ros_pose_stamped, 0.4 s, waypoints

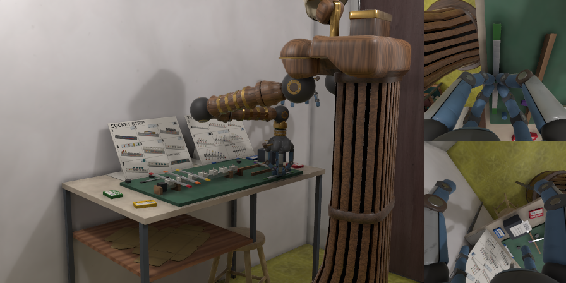R 450 -678 318, 0 0 -100, 0 100 0, 195, tips 0 -110 179, 109 0 179, 0 109 179, -109 0 179. L 315 -111 34, 0 0 -100, 86 51 0, 11, tips 0 16 177, 14 -2 178, 2 -15 178, -16 2 177. Base. Camera -612 1918 573, 53 -83 -17, -84 -54 0
right_pose: {position: {x: 0.4504, y: -0.6777, z: 0.3179}, orientation: {x: 0.000, y: -1.000, z: -0.001, w: 0.001}}
right_gripper: {position: 0.1954}
right_thumb: {thumb_x: 0.0000, thumb_y: -0.1096, thumb_z: 0.1789}
right_index: {index_x: 0.1094, index_y: 0.0000, index_z: 0.1790}
right_middle: {middle_x: 0.0000, middle_y: 0.1094, middle_z: 0.1790}
right_ring: {ring_x: -0.1094, ring_y: 0.0000, ring_z: 0.1790}
left_pose: {position: {x: 0.3146, y: -0.1113, z: 0.0345}, orientation: {x: 0.496, y: 0.868, z: 0.001, w: 0.000}}
left_gripper: {position: 0.0111}
left_thumb: {thumb_x: 0.0000, thumb_y: 0.0156, thumb_z: 0.1774}
left_index: {index_x: 0.0142, index_y: -0.0015, index_z: 0.1776}
left_middle: {middle_x: 0.0015, middle_y: -0.0151, middle_z: 0.1776}
left_ring: {ring_x: -0.0158, ring_y: 0.0017, ring_z: 0.1775}
base: {forward: 0.0000, left: 0.0000, turn_left: 0.000}

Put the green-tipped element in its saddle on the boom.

right_pose: {position: {x: 0.4506, y: -0.6777, z: 0.3180}, orientation: {x: 0.000, y: -1.000, z: -0.001, w: 0.000}}
left_pose: {position: {x: 0.3146, y: -0.1113, z: 0.0385}, orientation: {x: 0.496, y: 0.868, z: 0.001, w: 0.000}}
left_gripper: {position: 0.0000}
left_thumb: {thumb_x: 0.0000, thumb_y: 0.0121, thumb_z: 0.1757}
left_index: {index_x: 0.0073, index_y: -0.0004, index_z: 0.1736}
left_middle: {middle_x: -0.0002, middle_y: -0.0086, middle_z: 0.1742}
left_ring: {ring_x: -0.0094, ring_y: 0.0000, ring_z: 0.1742}
base: {forward: 0.0000, left: -0.0002, turn_left: 0.000}
